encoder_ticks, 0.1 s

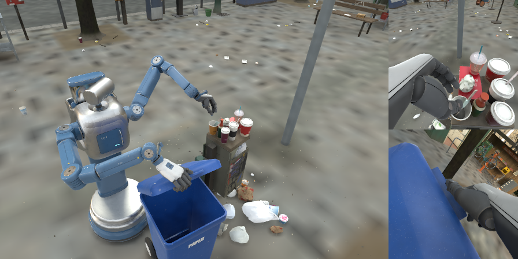R joints 94 11 -73 80 66 -73 36, 828 160 1179, 9 5 -100, 83 55 10, 0, tips 92 136 113, 32 103 144, 7 107 152, -18 99 145, -44 88 125. L joints 48 136 -48 127 74 -77 139, 359 798 1192, 48 19 -86, 47 -88 7, 29, tips 21 -41 176, 33 -92 178, 9 -92 178, -14 -57 94, -30 -55 85. Torso joints 332. Camera 1695 -357 2369, -64 47 -61, 58 82 2
3121,2178,1221,2960,2801,1214,2452,0,92,136,113,32,103,144,7,107,152,-18,99,145,-44,88,125,2599,3592,1501,3498,2893,1170,3629,29,21,-41,176,33,-92,178,9,-92,178,-14,-57,94,-30,-55,85,332

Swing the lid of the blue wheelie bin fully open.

3148,2195,1250,3001,2864,1198,2413,0,92,135,113,33,101,142,7,106,151,-18,99,144,-44,88,124,2598,3593,1506,3496,2896,1168,3626,30,21,-41,177,33,-92,178,9,-92,178,-14,-57,94,-30,-56,85,329
